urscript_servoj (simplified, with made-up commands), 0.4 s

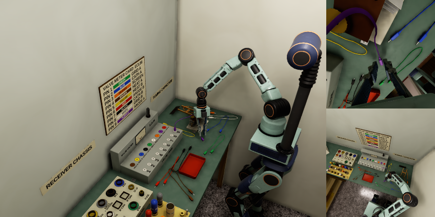R joints 35 54 51 111 141 -48 -102, 434 82 51, -20 18 -96, -67 -74 0, 23. Torso joints 379. Base. Camera -159 1411 1226, 47 -68 -56, -83 -56 0
servoj([0.6155, 0.9438, 0.8917, 1.9300, 2.4627, -0.8434, -1.7824])
rq_move(213)
set_torso([0.379])
set_base([0.000, 0.000, 0.0000])

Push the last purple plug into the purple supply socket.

servoj([0.5796, 0.9801, 0.8523, 1.9516, 2.4155, -0.7829, -1.7452])
